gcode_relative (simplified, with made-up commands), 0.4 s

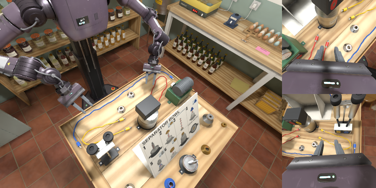R 463 -258 240, 59 25 -77, 20 -97 -16, 36. L 498 159 145, 36 -40 -84, -78 -63 -3, 36. Base. Camera 851 -305 867, -37 41 -83, 67 74 7

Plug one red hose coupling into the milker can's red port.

T1 G91 G1 X-8.4 Y-28.8 Z-50.3 A-8.4 B8.2 C-11.3 S35.8
T2 G91 G1 X30.7 Y-17.3 Z-68.0 A4.2 B5.2 C-11.0 S35.8
